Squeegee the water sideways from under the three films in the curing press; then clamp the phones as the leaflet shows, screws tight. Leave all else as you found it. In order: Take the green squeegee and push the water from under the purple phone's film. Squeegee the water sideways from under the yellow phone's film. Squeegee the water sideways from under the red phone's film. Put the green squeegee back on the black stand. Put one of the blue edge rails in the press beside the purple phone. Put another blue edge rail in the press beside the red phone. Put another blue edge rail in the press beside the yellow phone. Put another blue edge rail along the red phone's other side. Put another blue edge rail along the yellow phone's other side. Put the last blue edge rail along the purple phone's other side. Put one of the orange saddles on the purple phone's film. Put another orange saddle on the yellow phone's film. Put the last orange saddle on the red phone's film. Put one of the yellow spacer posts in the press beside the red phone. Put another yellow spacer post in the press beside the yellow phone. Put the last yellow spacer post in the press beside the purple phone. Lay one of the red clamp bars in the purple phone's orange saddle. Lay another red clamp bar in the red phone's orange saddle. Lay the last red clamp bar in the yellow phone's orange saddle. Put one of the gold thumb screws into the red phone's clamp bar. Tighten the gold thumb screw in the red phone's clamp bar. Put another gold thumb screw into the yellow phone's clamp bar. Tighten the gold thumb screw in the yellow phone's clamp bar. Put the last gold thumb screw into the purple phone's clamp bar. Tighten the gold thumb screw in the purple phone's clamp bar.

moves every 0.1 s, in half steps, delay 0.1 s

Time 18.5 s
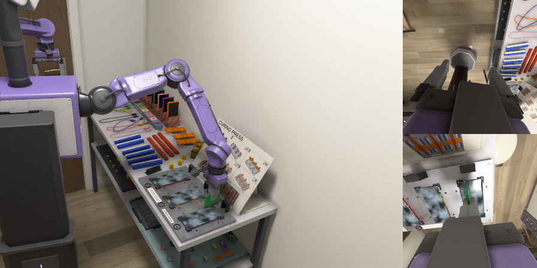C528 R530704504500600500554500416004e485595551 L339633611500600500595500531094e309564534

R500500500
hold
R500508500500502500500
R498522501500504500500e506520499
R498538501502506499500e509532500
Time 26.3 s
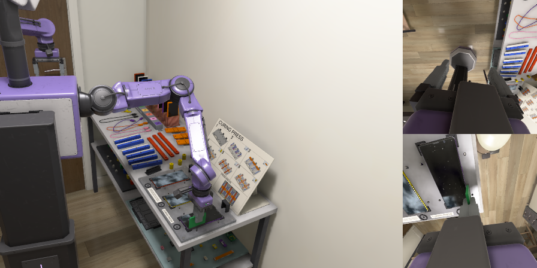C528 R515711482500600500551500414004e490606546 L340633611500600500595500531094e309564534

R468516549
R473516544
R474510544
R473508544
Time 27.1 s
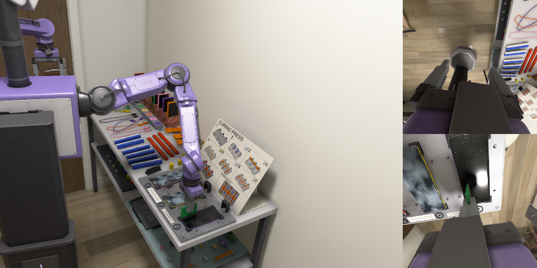C528 R506712497501600499551499414004e485597553 L339633611500600500595500531094e309564534

R454488578
R441488598
R431494609
R436506598
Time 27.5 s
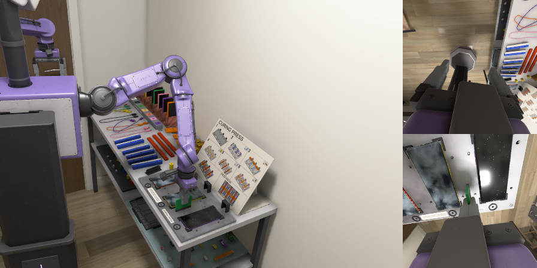C528 R499711509500600500551500414004e479588558 L340633611500600500595500531094e309564534

R450516575
R471516545
hold
hold
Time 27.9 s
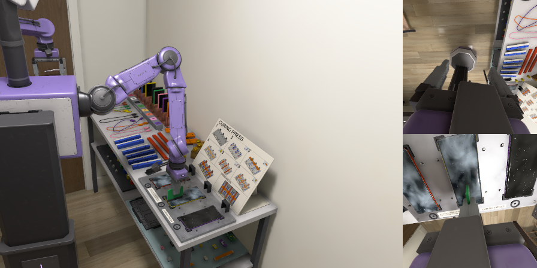C528 R492712521500600500551499414004e476585560 L339633611500600500595500531094e309564534

hold
hold
R508508489
R516508474
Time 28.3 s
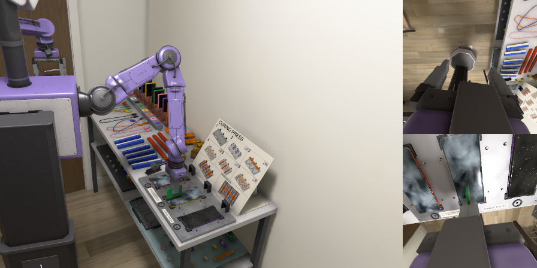C528 R491712521500600500551500414004e476585560 L339633611500600500595500531094e309564534

R525508459
R530508452
R533506448
R530504452
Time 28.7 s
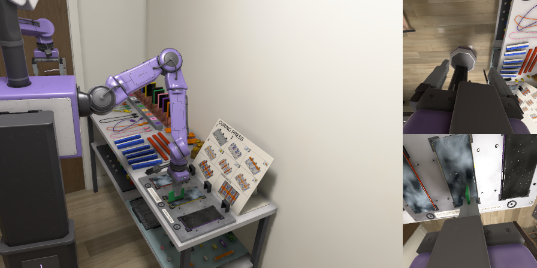C528 R495712515500600501551501414004e478588558 L339633611500600500595500531094e309564534

R523496464
R512488483
R493488512
R476494538
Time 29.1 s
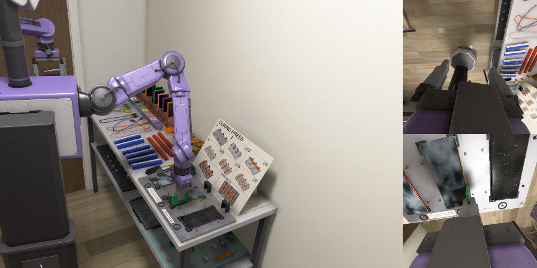C528 R497711512500600500551500414004e479589558 L340633611500600500595500531094e309564534

R468506549
R470516548
R473516544e493486499
R474510544
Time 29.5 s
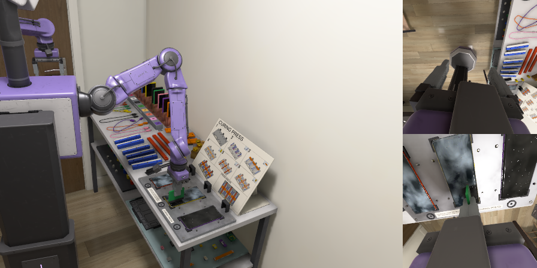C528 R493712519500600500551500414004e477586559 L339633611500600500595500531094e309564534

R473508544
R470508548
R471506550
R475504550
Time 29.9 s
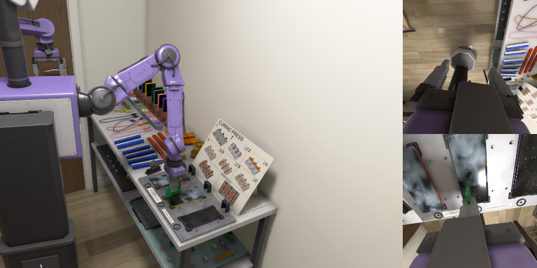C528 R488712526501600499551499414004e474582560 L339633611500600500595500531094e309564534

R500496547
R530488539
R564488518
R584494495
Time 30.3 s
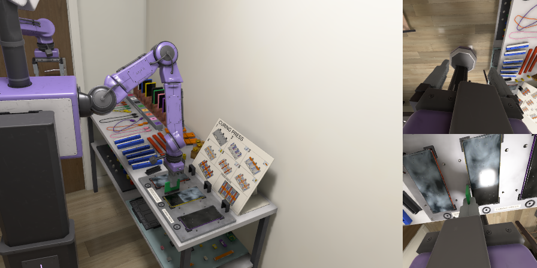C528 R491711532500600500551500414004e472580561 L339633611500600500595500531094e309564534

R575508475
R555516467
R538516459
R530508457
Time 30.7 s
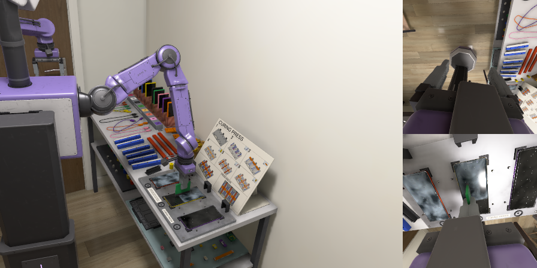C528 R501712528500600500551500414004e475584560 L339633611500600500595500531094e309564534

R529508455
R528508453
R531506454
R529504455
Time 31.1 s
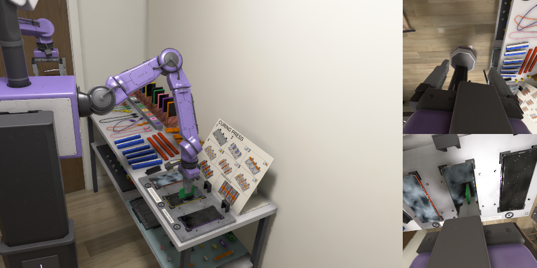C528 R505712521500600500551501414004e478587558 L339633611500600500595500531094e309564534

R520496468
R508488485
R491488513
R475494541
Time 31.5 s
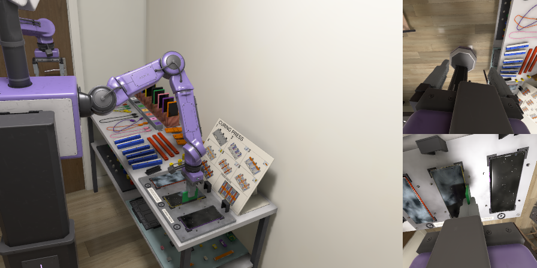C528 R508711518500600500551500414004e479588557 L340633611500600500595500531094e309564534

R467506552
R469516546
R481516529
hold
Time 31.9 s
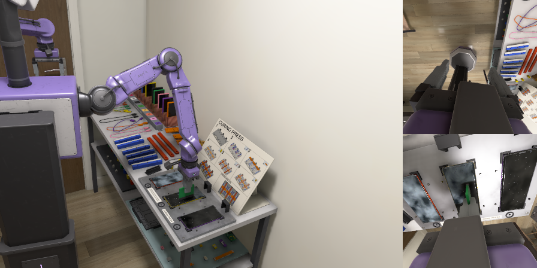C528 R503712525500600500551500414004e477586559 L339633611500600500595500531094e309564534

R496508506
hold
hold
hold
R491508518
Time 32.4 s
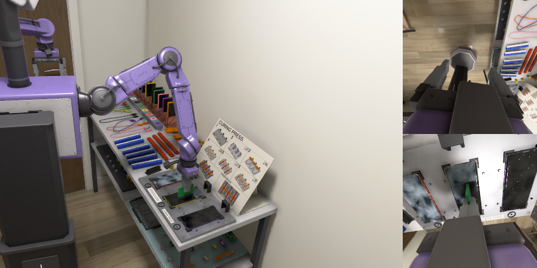C528 R503712525500600499551499414004e476585559 L339633611500600500595500531094e309564534

R482508531
R474508544
R472508547
R471506550
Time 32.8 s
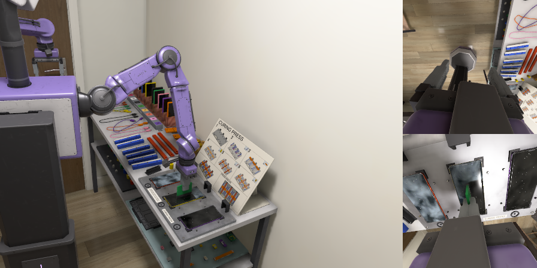C528 R500712529500600499551499414004e474583560 L339633611500600500595500531094e309564534

R475502550
R499496547
R530488539
R564488518
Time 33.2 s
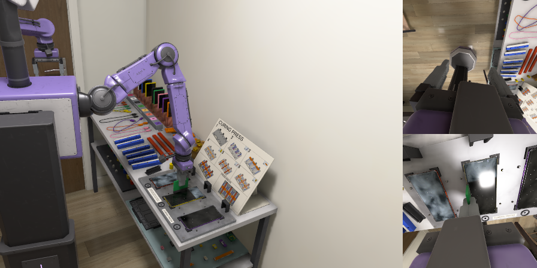C528 R498712537500600500551500414004e472582562 L339633611500600500595500531094e309564534

R583494493
R575508475
R555516467
R537516462
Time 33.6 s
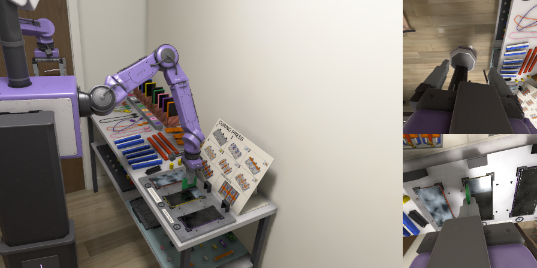C528 R509712536499600500551500414004e475586562 L339633611500600500595500531094e309564534

R528508457
R526508454
R528508453
R530506452
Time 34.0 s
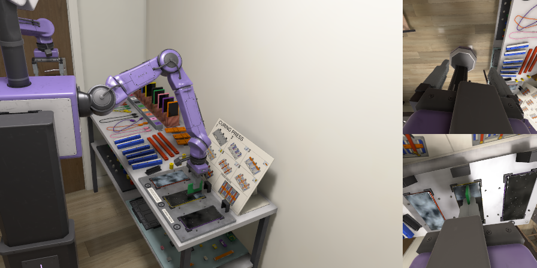C528 R514712530500600500551500414004e478589560 L339633611500600500595500531094e309564534

R527502456
R519496466
R508488485
R490488516
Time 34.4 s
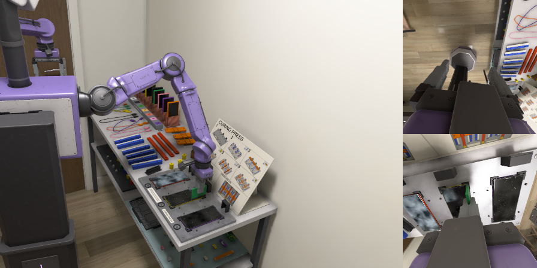C528 R518712523500600500551500414004e480591558 L339633611500600500595500531094e309564534

R475494541
R467506552
R468516549
R473516544
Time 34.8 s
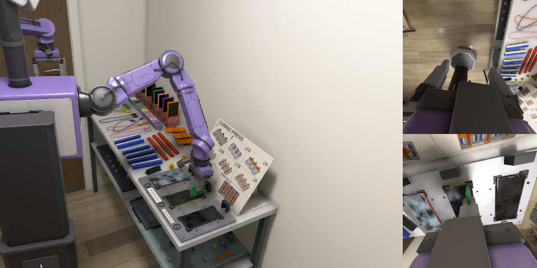C528 R515712529500600500551500414004e477588560 L339633611500600500595500531094e309564534

R474510544
R471508545
R471508550
R471506550
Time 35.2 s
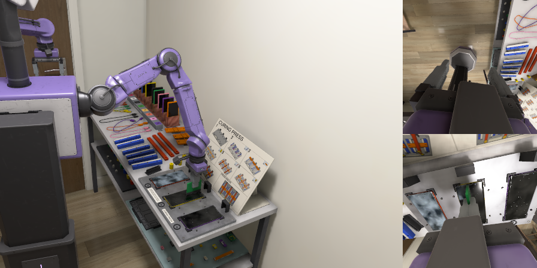C528 R511712535500600499551499414004e475586562 L339633611500600500595500531094e309564534

R469502551
R463496560e469482524
R453488576e455476531
R441488598e442476541
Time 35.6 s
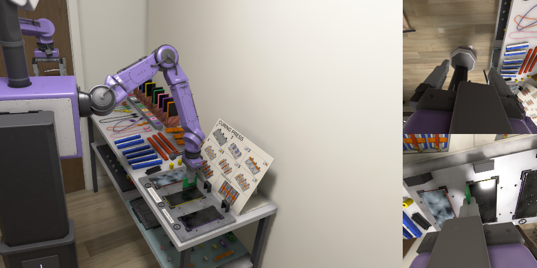C528 R506712544500600500551500414004e470583566 L339633611500600500595500531094e309564534

R432494611
R437506599
R450516575
R473516544
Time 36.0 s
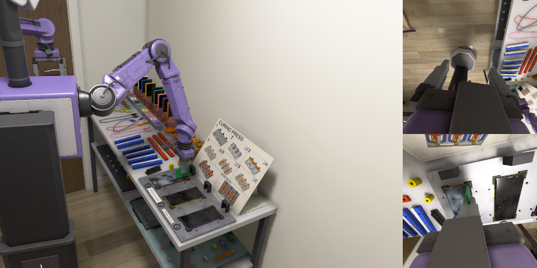C528 R496712560500600500551500414004e462581572 L339633611500600500595500531094e309564534

hold
hold
hold
hold
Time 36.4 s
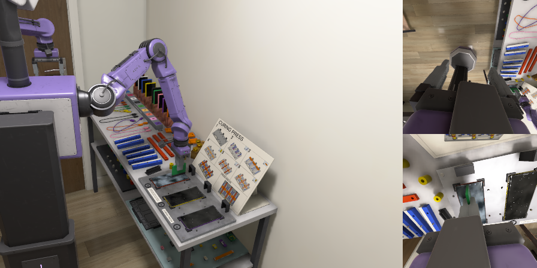C528 R494712563500600500551499414004e461581573 L339633611500600500595500531094e309564534

hold
R508508489
R516508474
R525508461
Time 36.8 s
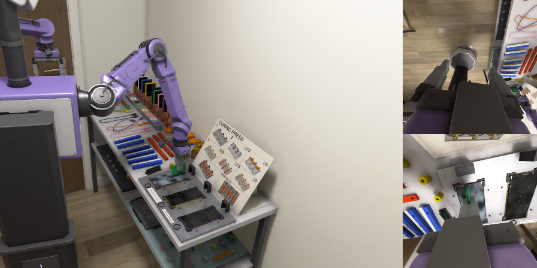C528 R494712563500600500551500414004e462581572 L339633611500600500595500531094e309564534

R530508452
R531506449
R530502452
R523496464
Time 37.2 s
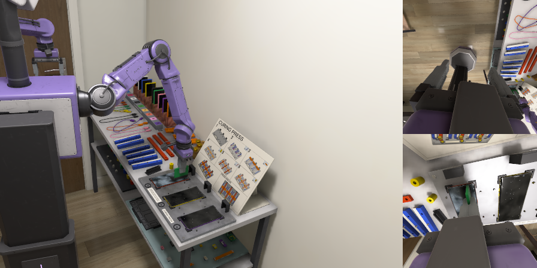C528 R498712557500600500551500414004e466581569 L339633611500600500595500531094e309564534

R511488481
R491488513e481492511
R475494539e472492520
R468506549e476502523
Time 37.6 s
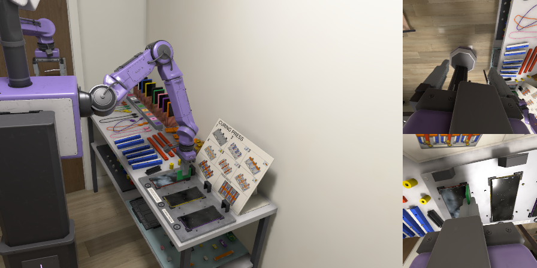C528 R499711555500600500551500414004e464581569 L340633611500600500595500531094e309564534

R470516548e485506519
R473516544e486506516
R474510544e481504516
R472508547e477502518
